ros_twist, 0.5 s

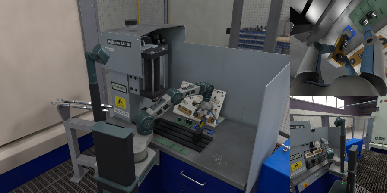R 644 -293 100, 0 0 -100, 97 -26 0, 33, tips 0 -25 156, 99 0 156, 0 27 157, -109 0 150. Base. Camera -967 -645 1034, 80 44 -42, 46 -89 -4

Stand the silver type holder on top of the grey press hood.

twist: {linear: {x: 0.010, y: 0.036, z: 0.000}, angular: {x: 0.00, y: 0.00, z: 0.00}}
gripper: {position: 0.018}
thumb: {thumb_x: 0.000, thumb_y: 0.000, thumb_z: 0.000}
index: {index_x: 0.000, index_y: 0.000, index_z: 0.000}
middle: {middle_x: 0.000, middle_y: 0.000, middle_z: 0.000}
ring: {ring_x: 0.000, ring_y: 0.000, ring_z: 0.000}
cmd_vel: {linear: {x: 0.000, y: 0.000}, angular: {z: 0.000}}
